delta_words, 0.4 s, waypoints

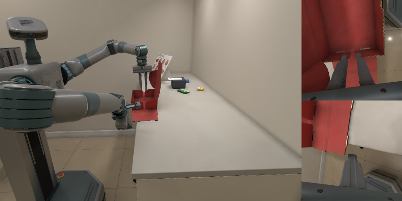R -120 437 822, 12 75 64, 4 64 -76, 0. L -56 340 1196, 4 100 0, -100 4 -6, 22. Base. Camera 1274, -1 34 94, 100 2 0

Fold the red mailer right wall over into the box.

R right 2 away 1 tipaway 0 open 1 L left 2 down 12 away 1 tipleft 2 open 1 B500500500
